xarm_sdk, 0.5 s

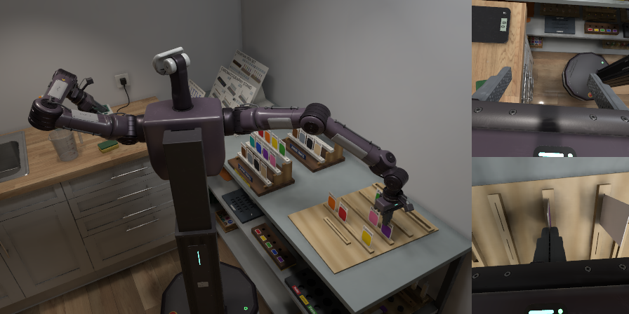R -229 -738 88, 0 0 -100, -33 94 0, 0. L 332 379 360, 22 -60 -77, -94 -35 0, 110. Base. Camera -1267 -130 1162, 82 -4 -57, -8 -100 -5
right.set_servo_cartesian([-229.1, -738.4, 88.4, -179.9, 0.1, -160.7])
right.set_gripper_position(0)
left.set_servo_cartesian([331.8, 378.9, 360.0, -179.9, -39.5, -69.8])
left.set_gripper_position(850)
base.move(0.0, 0.0, 0.0)

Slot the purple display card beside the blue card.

right.set_servo_cartesian([-183.0, -752.7, 130.2, -180.3, 0.0, -160.6])
left.set_servo_cartesian([331.3, 379.2, 360.1, -179.9, -39.5, -69.8])
base.move(-0.2, 0.0, 0.0)
